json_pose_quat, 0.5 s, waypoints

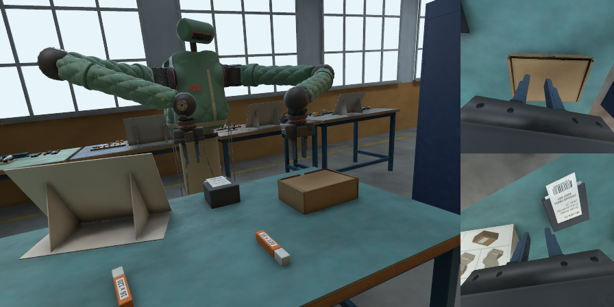R 678 -221 986, 0 1 -100, 20 98 1, 30. L 834 151 967, 1 0 -100, 20 98 0, 30. Base. Camera 1581 -400 1203, -91 34 -22, 37 93 -10
{"right": {"position": [0.678, -0.221, 0.986], "rotation": [0.002, 0.099, 0.995, 0.005], "gripper": 0.030}, "left": {"position": [0.834, 0.151, 0.967], "rotation": [0.003, 0.099, 0.995, 0.002], "gripper": 0.030}, "base": [0.000, 0.000, 0.000]}

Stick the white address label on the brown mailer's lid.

{"right": {"position": [0.642, -0.190, 0.981], "rotation": [0.104, -0.127, 0.981, -0.105]}, "left": {"position": [0.892, 0.311, 0.962], "rotation": [0.001, 0.019, 1.000, 0.001]}, "base": [0.000, 0.000, 0.001]}
